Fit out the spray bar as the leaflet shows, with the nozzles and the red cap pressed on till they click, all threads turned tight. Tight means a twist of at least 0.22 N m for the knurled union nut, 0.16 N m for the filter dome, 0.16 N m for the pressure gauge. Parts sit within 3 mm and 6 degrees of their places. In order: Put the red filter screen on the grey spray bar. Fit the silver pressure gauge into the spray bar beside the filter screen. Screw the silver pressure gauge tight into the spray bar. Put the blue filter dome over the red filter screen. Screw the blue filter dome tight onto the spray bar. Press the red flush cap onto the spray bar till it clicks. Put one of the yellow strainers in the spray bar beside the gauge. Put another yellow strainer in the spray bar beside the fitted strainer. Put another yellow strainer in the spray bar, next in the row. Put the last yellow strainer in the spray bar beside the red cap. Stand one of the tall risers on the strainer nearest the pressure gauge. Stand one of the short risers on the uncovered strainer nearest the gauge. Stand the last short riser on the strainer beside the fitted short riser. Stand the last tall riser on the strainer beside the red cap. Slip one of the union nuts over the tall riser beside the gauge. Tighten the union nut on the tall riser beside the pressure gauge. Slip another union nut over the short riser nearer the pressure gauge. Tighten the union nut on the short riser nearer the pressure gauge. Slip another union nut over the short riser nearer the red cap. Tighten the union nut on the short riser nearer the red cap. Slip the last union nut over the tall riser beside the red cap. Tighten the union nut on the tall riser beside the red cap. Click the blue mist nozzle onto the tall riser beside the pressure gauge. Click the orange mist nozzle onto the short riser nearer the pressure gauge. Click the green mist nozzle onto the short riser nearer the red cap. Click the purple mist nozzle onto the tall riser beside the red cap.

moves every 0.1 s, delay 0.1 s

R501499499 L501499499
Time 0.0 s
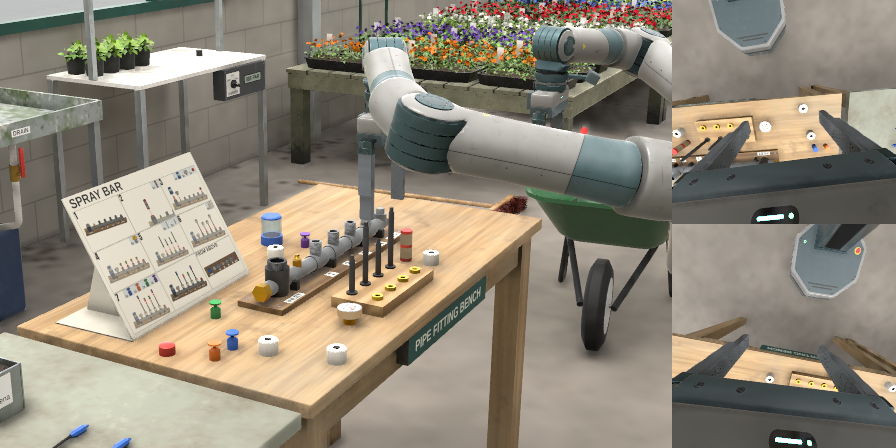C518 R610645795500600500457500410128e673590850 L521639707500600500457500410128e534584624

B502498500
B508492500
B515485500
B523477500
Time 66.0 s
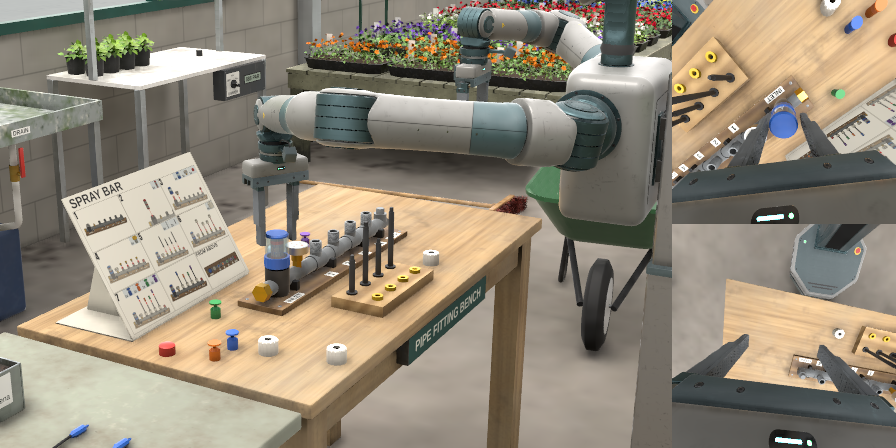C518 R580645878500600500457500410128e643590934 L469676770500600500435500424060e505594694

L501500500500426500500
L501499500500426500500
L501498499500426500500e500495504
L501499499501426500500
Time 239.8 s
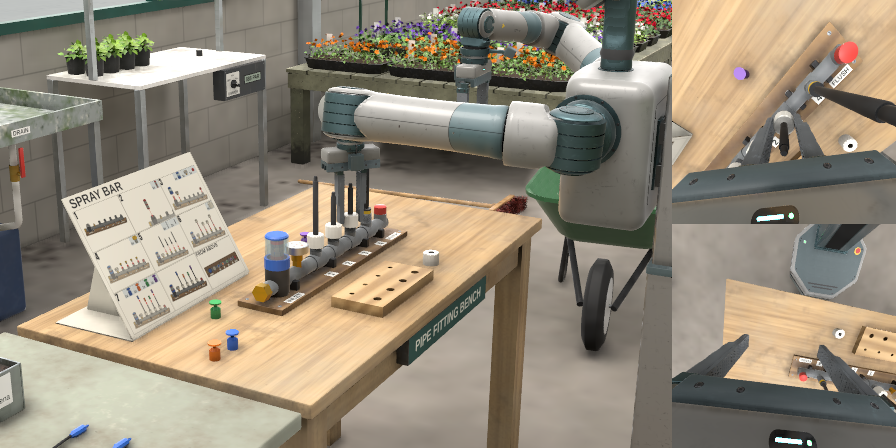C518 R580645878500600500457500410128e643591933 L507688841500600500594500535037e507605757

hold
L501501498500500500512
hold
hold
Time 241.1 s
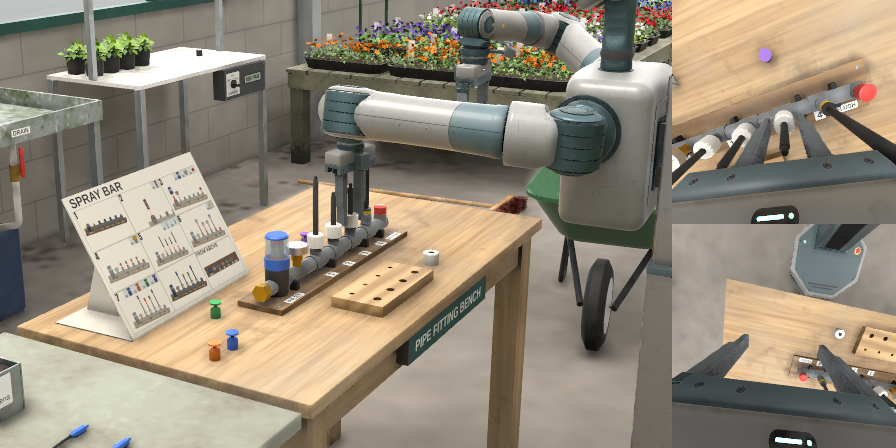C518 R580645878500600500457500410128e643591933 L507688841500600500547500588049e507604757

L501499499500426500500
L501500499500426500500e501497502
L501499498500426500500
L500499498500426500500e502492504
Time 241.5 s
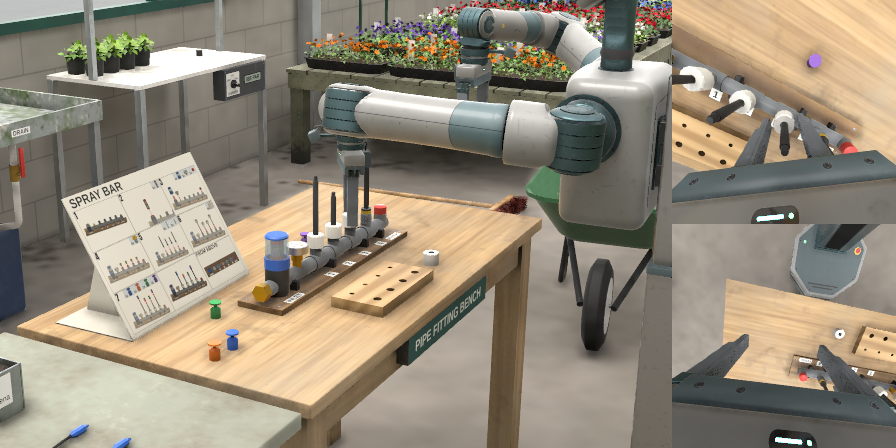C518 R580645878500600500457500410128e643590933 L507688841500600500467500594049e507603757

L500499499500426500500
L500499499500426500500
L501498499500425500500e502495504
L501499499500425500500
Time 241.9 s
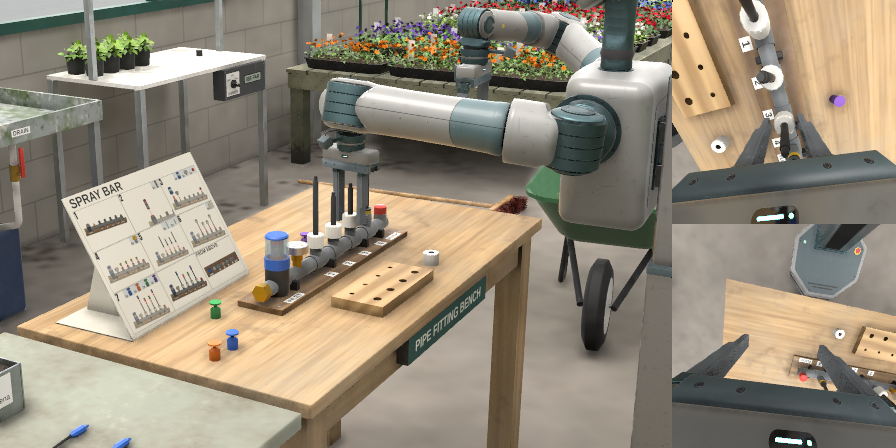C518 R580645878500600500457500410128e643591933 L507688841500600500408500539049e507601757

L501499499500426500500e502495504
L501499499500426500500
L500498499500426500500e502494503
L501499498500426500500e503491505
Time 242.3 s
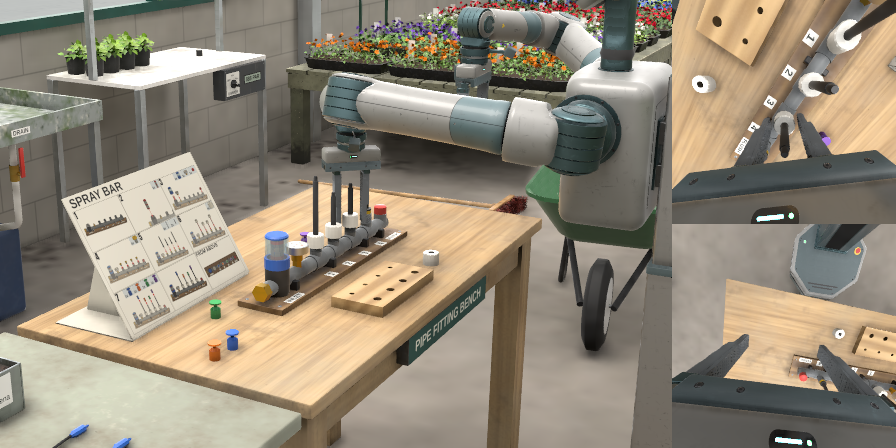C518 R580645878500600500457500410128e643591933 L507688841500600500409500458049e508599758

L500499498500426500500
L501499499500426500500
L500498499500426500500e503493504
L500499499501426500500
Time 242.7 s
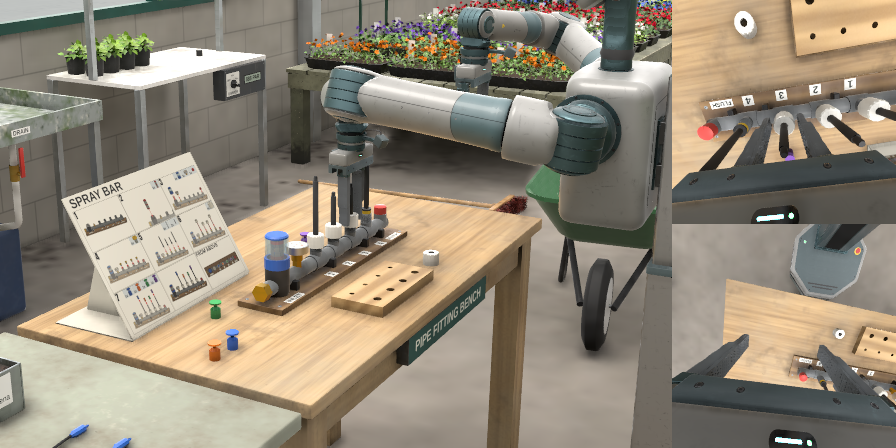C518 R580645878500600500457500410128e643591933 L507688841500600500470500405049e509595759

L500499498501426500500e503490504
L501499498500426500500
L501498499500427500500
L501499499500435500500e504492505
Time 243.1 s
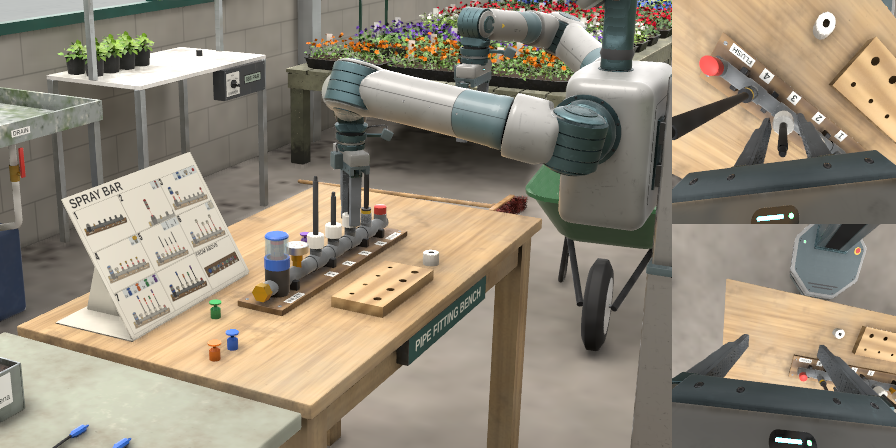C518 R580645878500600500457500410128e643591933 L507688841500600500550500414049e510592760

L501499499501446500460
L500499498501465500460
L501499498500481500463
hold
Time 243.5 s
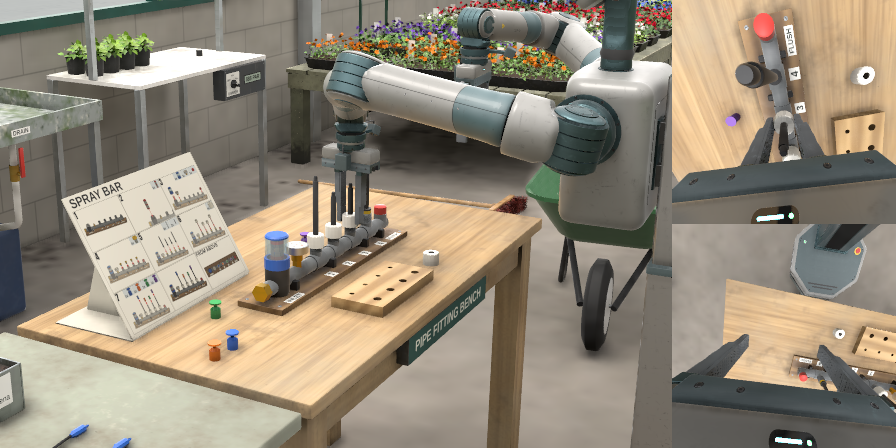C518 R580645878500600500457500410128e643591933 L507688841500600500589500454037e511590761

hold
hold
L501499498500502500500
L501500498500514500500
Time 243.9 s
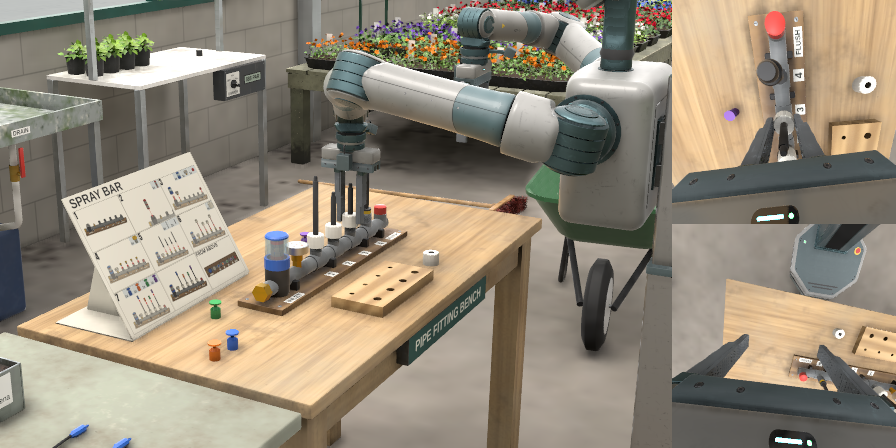C518 R580645878500600500457500410128e643591933 L507688841500600500590500457037e511590761

L501500498500529500500e499506500
L501500498500547500500
L501500498500561500500
L501500498500570500500e497513499
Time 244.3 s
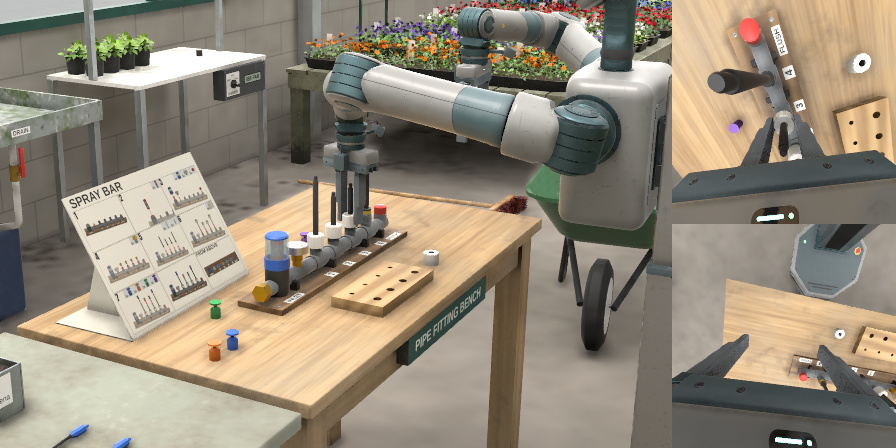C518 R580645878500600500457500410128e643591933 L507688841500600500565500424037e510592760

L501500498500574500500
L501500498500575500500
L501500498500574500500e497514498
L501500498500574500500
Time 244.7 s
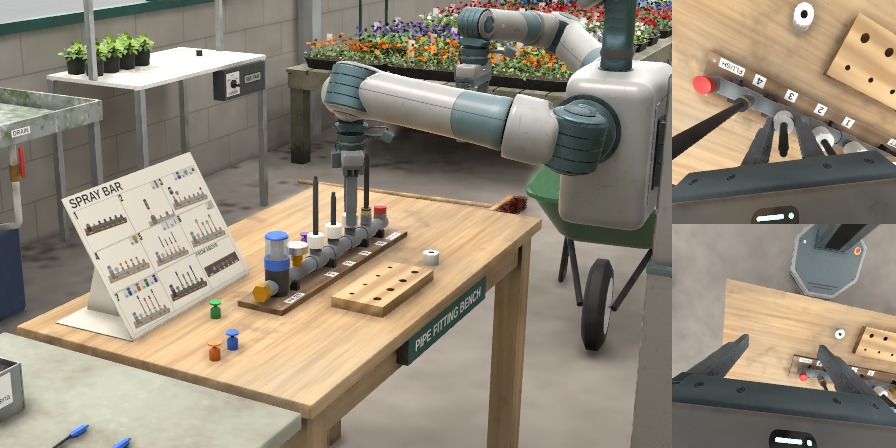C518 R580645878500600500457500410128e643591933 L507688841500600500488500401037e509595759

L501500498500574500500e499510501
L501500498500575500500
L501501498500575500500
L501501498500575500500e499510501
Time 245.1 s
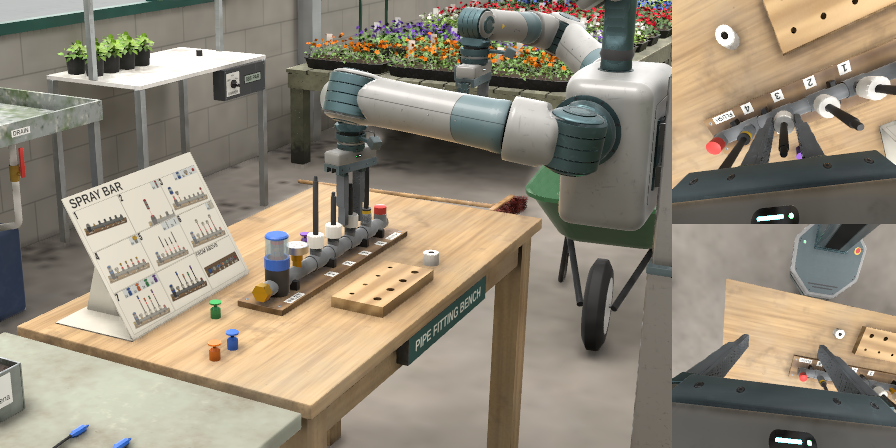C518 R580645878500600500457500410128e643591933 L507688841500600500418500442037e508598758

L501501498500575500500
L501501498500574500500
L501501498500574500500e499510501
L501501498500574500500
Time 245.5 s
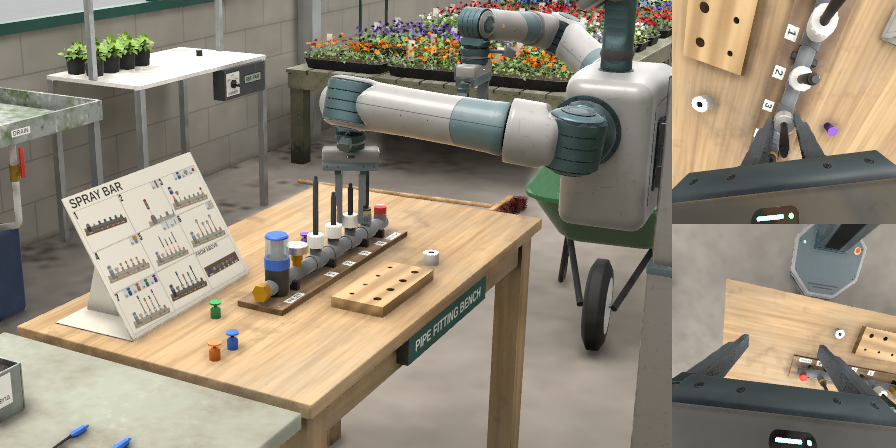C518 R580645878500600500457500410128e643591933 L507688841500600500402500521037e508601757

L501501498500575500500
L501501498500575500500e500508502
L501501498500575500500
L501501498500575500500
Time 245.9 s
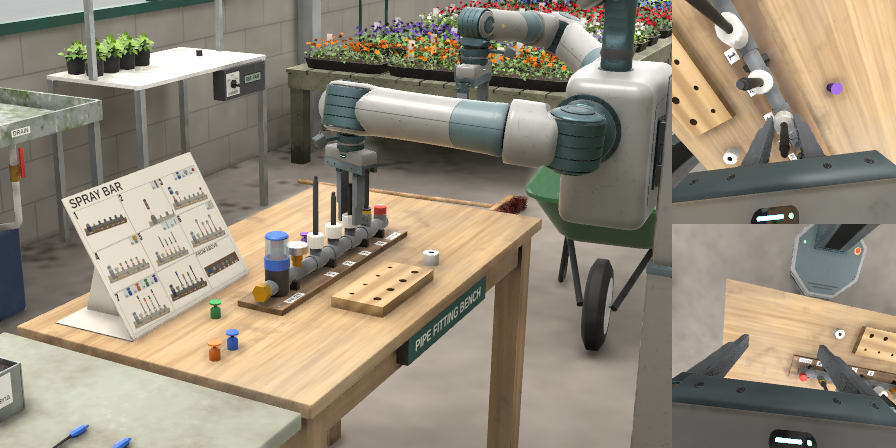C518 R580645878500600500457500410128e643591933 L507688841500600500450500587037e507603757

L501501498500575500500e500506501
L501501498500574500500
L501501498500574500500
L501501498500574500500e500508501
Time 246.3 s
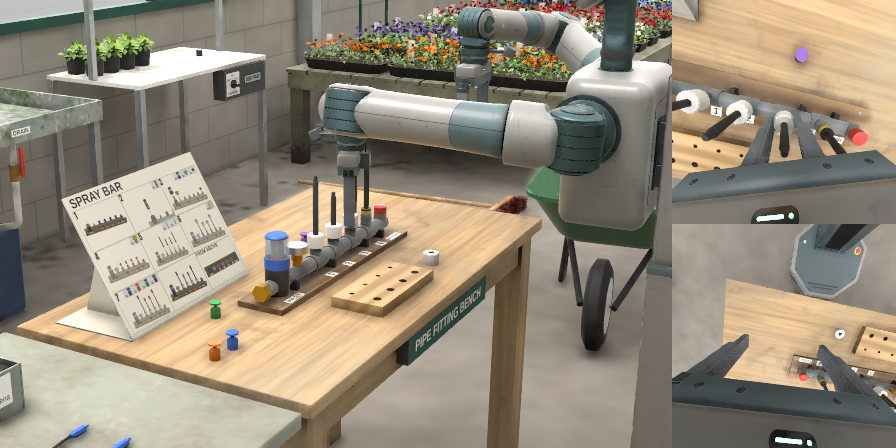C518 R580645878500600500457500410128e643591933 L507688841500600500531500595037e507604757

L501501498500573500500
L501501498500566500500
L501501498500555500500e500506500
L501501498500536500500
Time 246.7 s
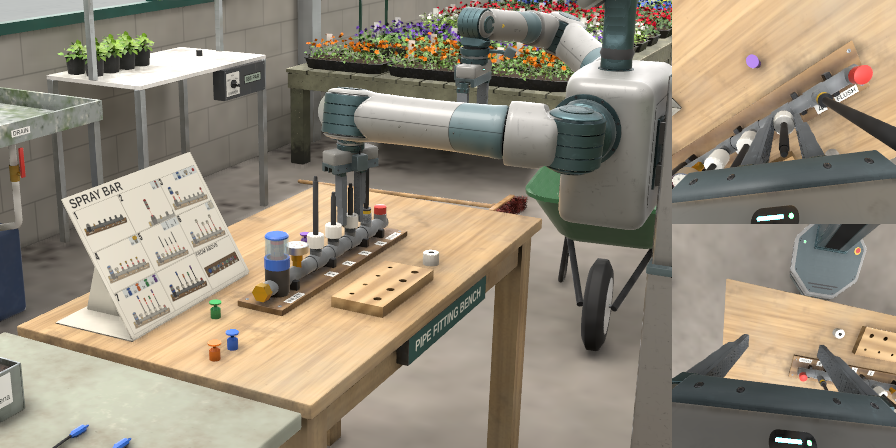C518 R580645878500600500457500410128e643591933 L507688841500600500590500544037e507606757

hold
hold
hold
hold
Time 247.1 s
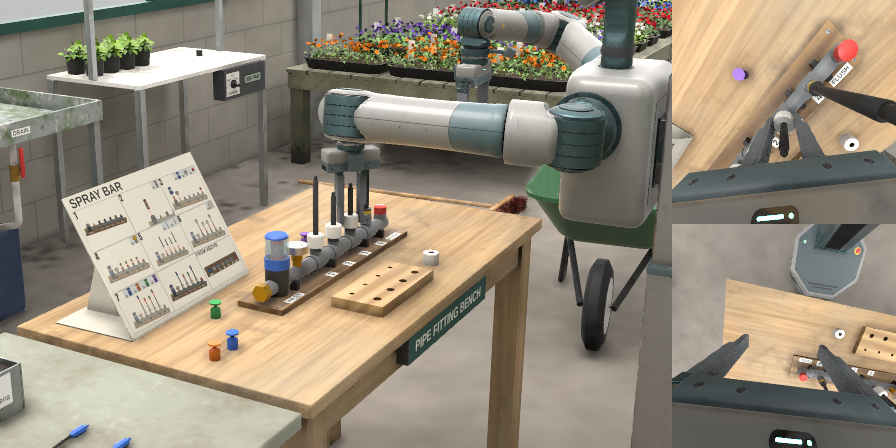C518 R580645878500600500457500410128e643590933 L507688841500600500594500534037e507606757

hold
L501501498500500500511
hold
hold
hold
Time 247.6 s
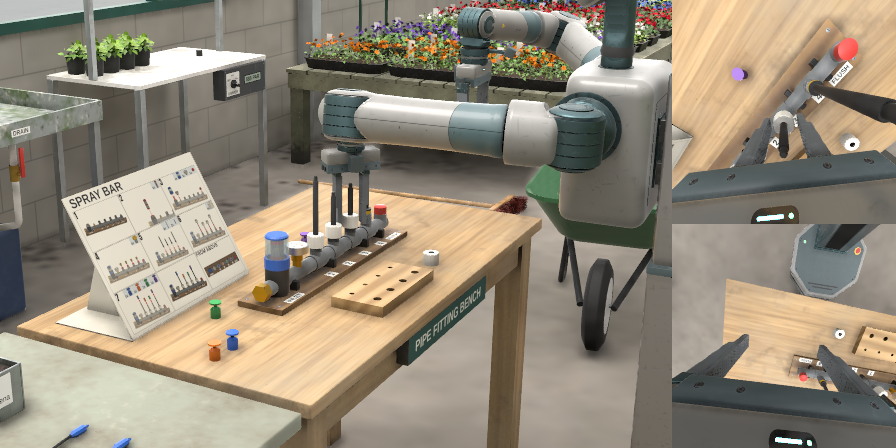C518 R580645878500600500457500410128e643590933 L507689841500600500594500534048e507606757

L501498499500493500500
L501497499500479500500
L501497499500462500500
L500498499500446500500e501498502
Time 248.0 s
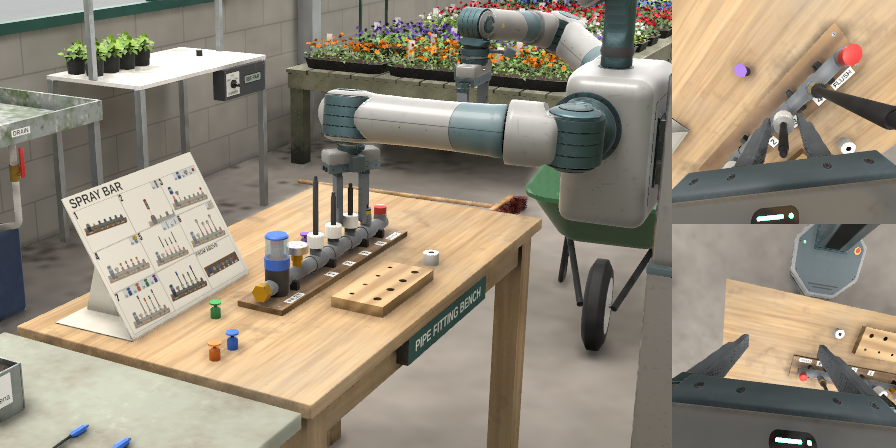C518 R580645878500600500457500410128e643590933 L507688841500600500586500551048e507606757

L500499498500435500500
L500499499500429501500
L501499499500427501500e501497501
L501499499500426501500
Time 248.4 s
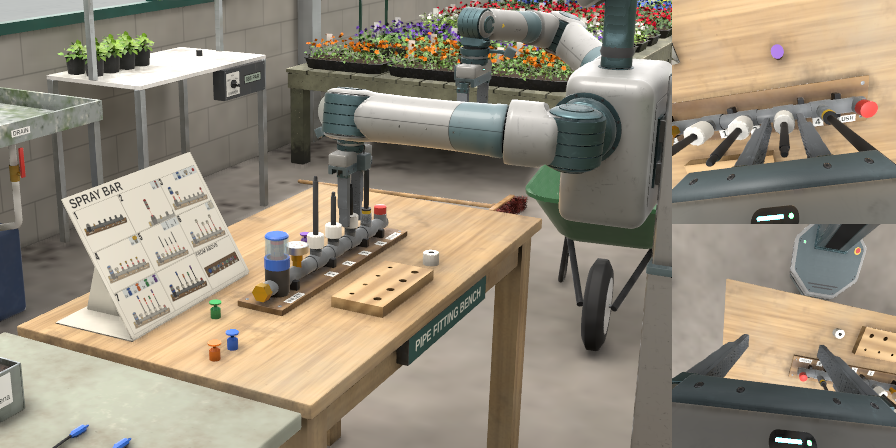C518 R580645878500600500457500410128e643590933 L507688841500600500528500596048e507606757

L501498499501426500500e501495503
L501498499501426500500
L500498499500426500500
L500499498500425500500e501497502
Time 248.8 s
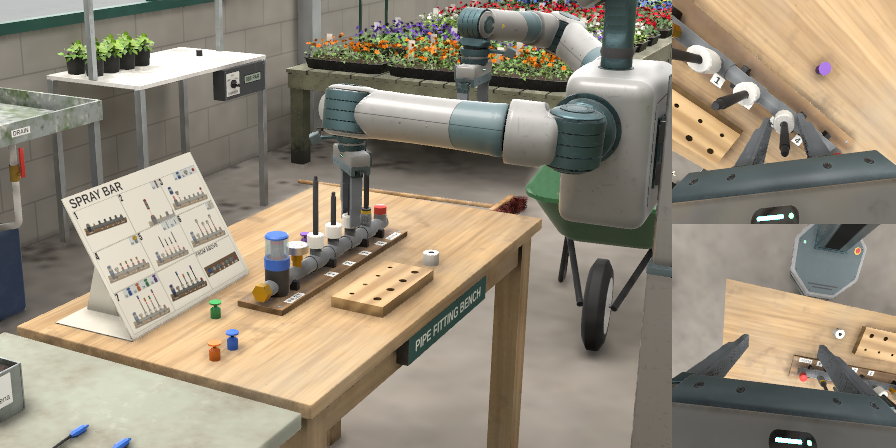C518 R580645878500600500457500410128e643591933 L507688841500600500448500586048e507604757

L500500498500425500500
L501499498500426500500e501496502
L501499499500426500500
L501499499500426500500e502495504
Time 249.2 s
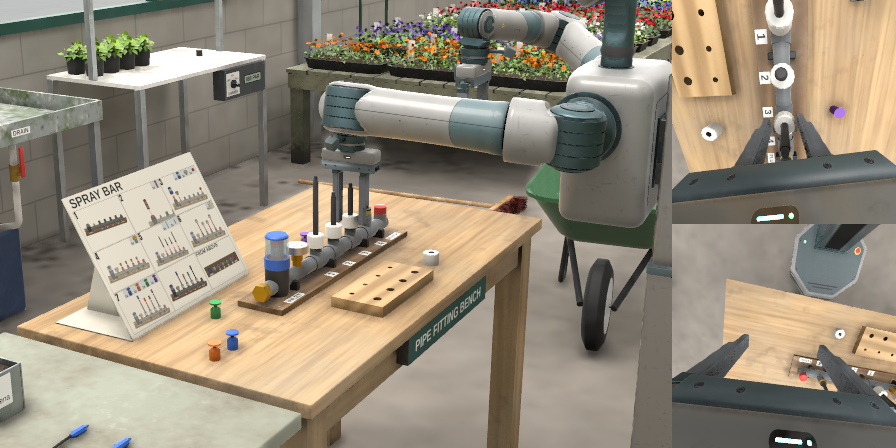C518 R580645878500600500457500410128e643590934 L507688841500600500402500519048e507602757

L500499499500426500500
L500499499500426500500e502494503
L500498499501426500500
L501498499501426500500e502493504
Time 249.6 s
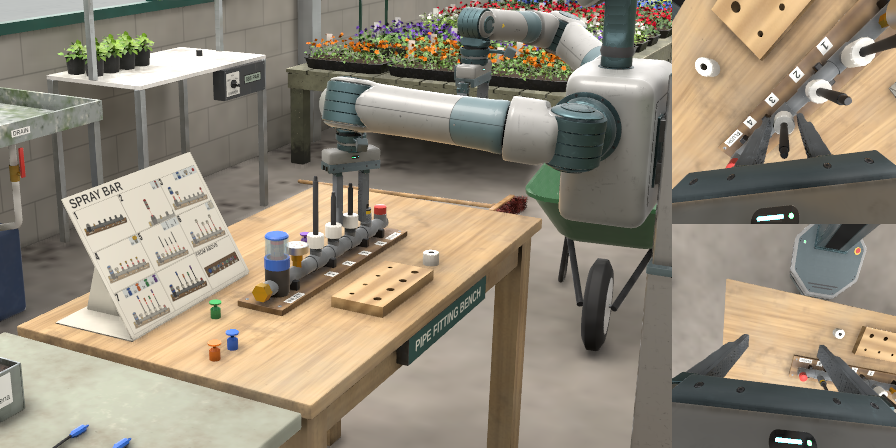C518 R580645878500600500457500410128e643590934 L507688841500600500420500440048e508600758

L501499498500426500500
L501499498500425500500
L501499499500425500500e502495503
L501499499501426500500
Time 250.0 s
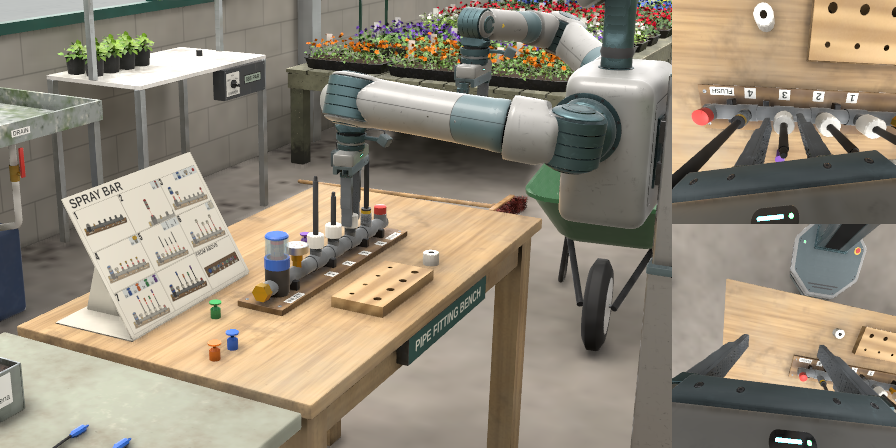C518 R580645878500600500457500410128e643590933 L507688841500600500491500400048e508598758

L501499499501426500500e502493504
L500499499501426500500
L500499498500431500500e503492505
L500499498500439500500
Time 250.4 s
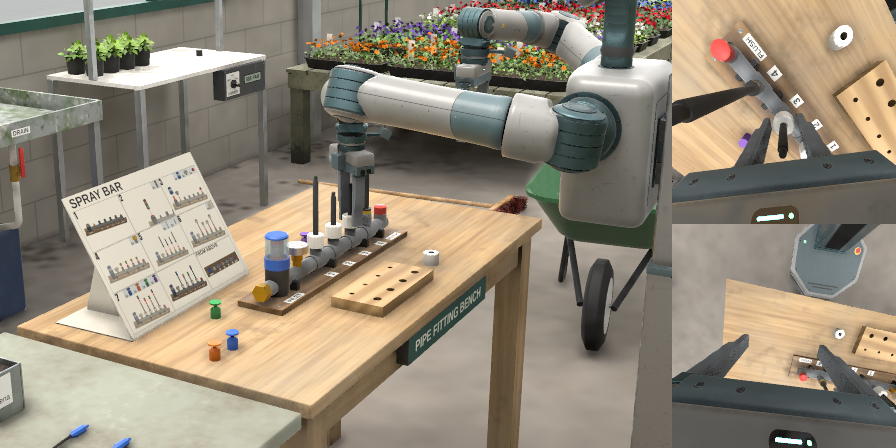C518 R580645878500600500457500410128e643590933 L507688841500600500566500425048e509595759

L500498499500455500460
L501499498500474500460
L501499498501488500490
L501499498500496500490
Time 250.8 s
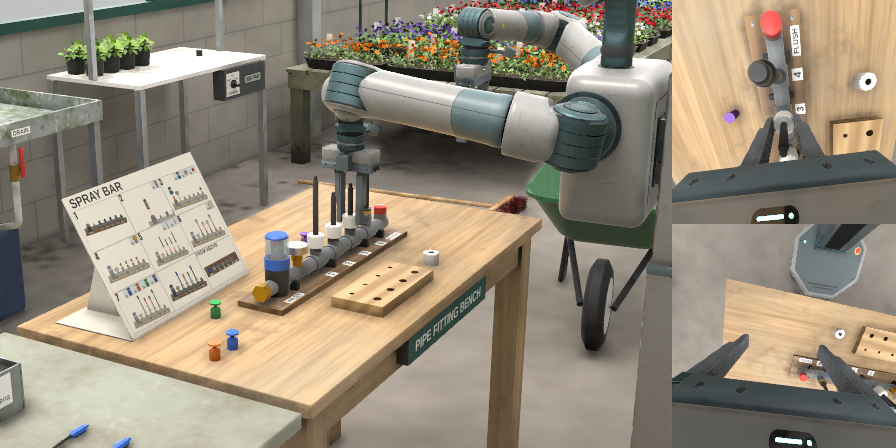C518 R580645878500600500457500410128e643590934 L507688841500600500590500457037e509594760

L501499498500499500490
hold
L501500498500508500500
L501500498500521500500
L501501498500538500500e499508500
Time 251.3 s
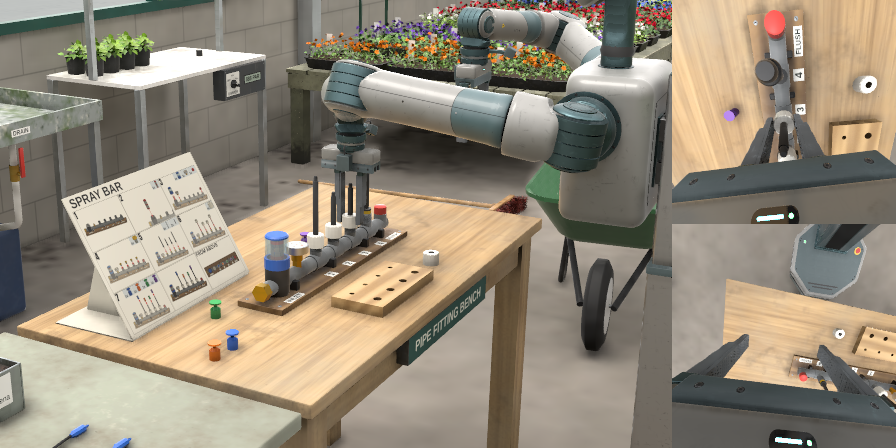C518 R580645878500600500457500410128e643590934 L507688841500600500589500454037e509594759

L501501498500555500500
L501501498500566500500e499509501
L501501498500572500500
L501501498500574500500
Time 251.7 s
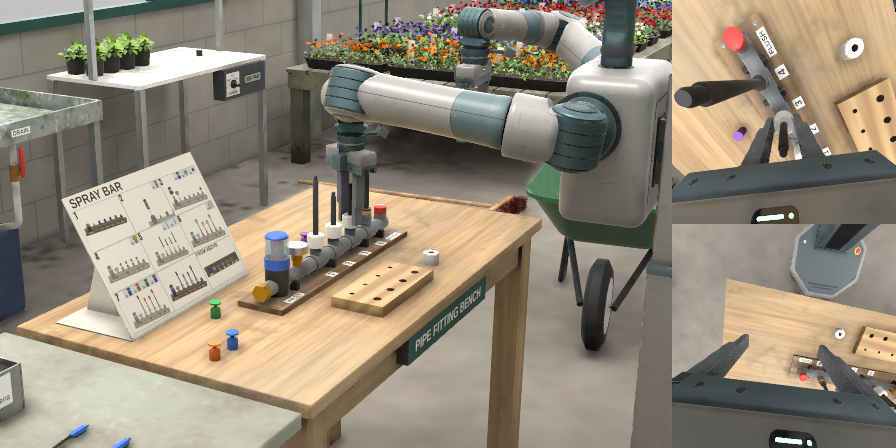C518 R580645878500600500457500410128e643590933 L507688841500600500548500412037e508596759

L501501498500575500500e499510501
L501501498500575500500
L501501498500575500500
L501501498500575500500e499511501
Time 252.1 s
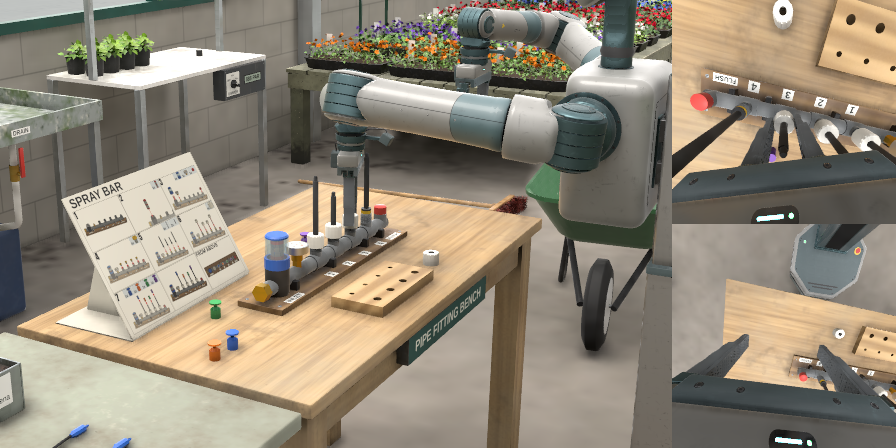C518 R580645878500600500457500410128e643590933 L507688841500600500468500405037e508599758

L501501498500575500500
L501501498500575500500
L501501498500575500500e500508502
L501501498500575500500
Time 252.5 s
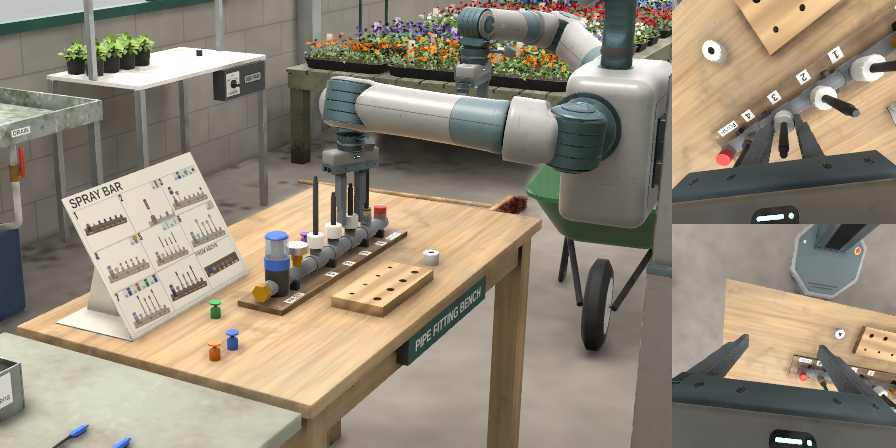C518 R580645878500600500457500410128e643590933 L507688841500600500408500460037e507602757

L501501498500575500500
L501501498500575500500e500507502
L501501498500575500500
L501502498500575500500
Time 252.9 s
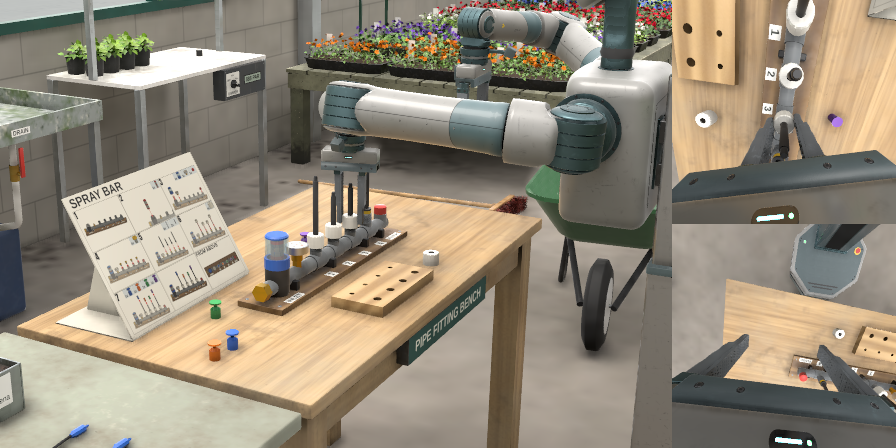C518 R580645878500600500457500410128e643590933 L507688841500600500409500541037e507603757

L501502498500575500500e500508500
L501502498500575501500
L501502498500575501500
L501502498500575500500e500507500
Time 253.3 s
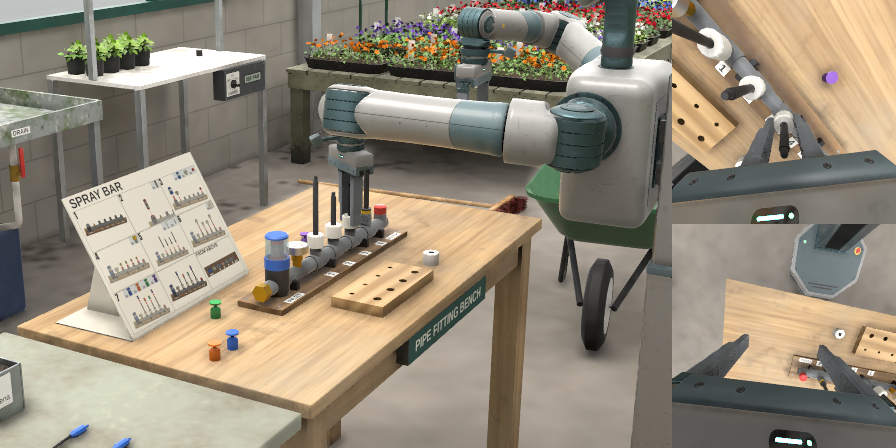C518 R580645878500600500457500410128e643590933 L507688841500600500469500595037e507605757

L501502498500575500500
Re500499500 L501502498500575500500e500504501
L501502498500575500500
L501502498500570500500
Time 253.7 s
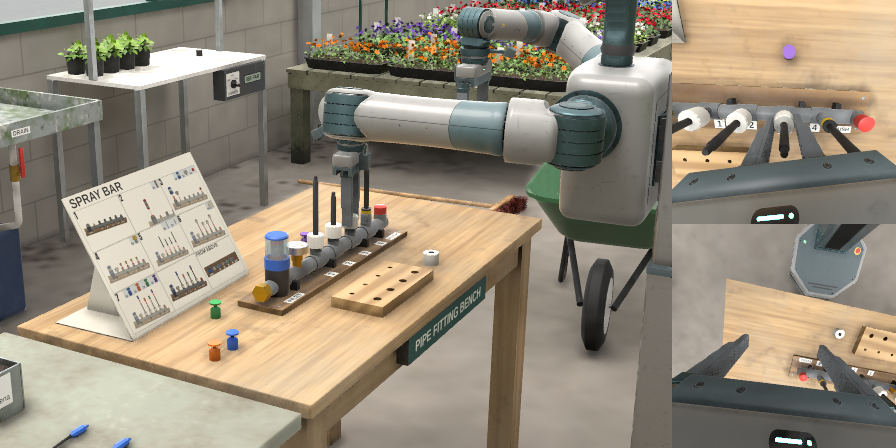C518 R580645878500600500457500410128e643590933 L507689841500600500549500587037e507606757

L501502498500563500500e500506500
Re497504500 L501502499500547500500
L501501499500530500500
hold
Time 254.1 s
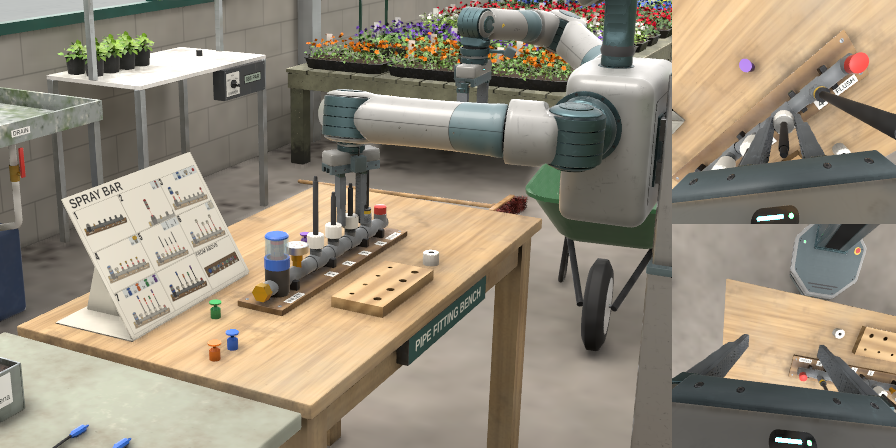C518 R580645878500600500457500410128e643590934 L507689841500600500591500542038e507607757

hold
hold
hold
R501495503 L501500499501502500527
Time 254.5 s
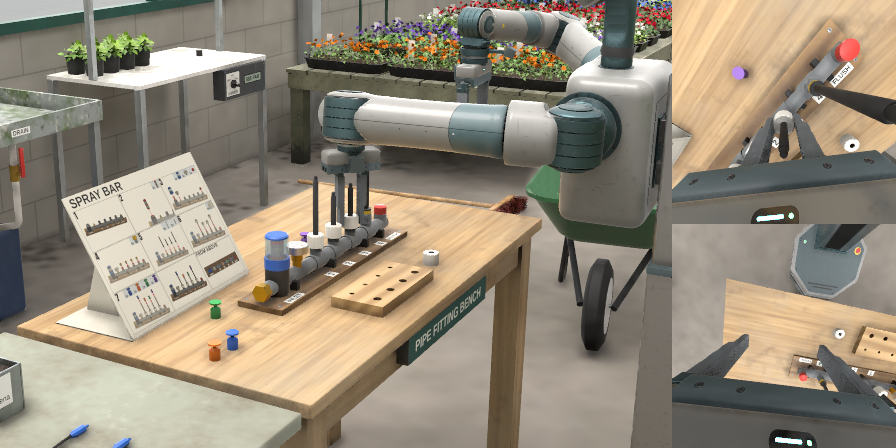C518 R580645878500600500457500410128e643591934 L507689841500600500594500535037e507607757

R502493510 L501499499
R504493527 L500493499
R507497542 L500483499e501488503
R508501554e537512505 L500467499500500500500
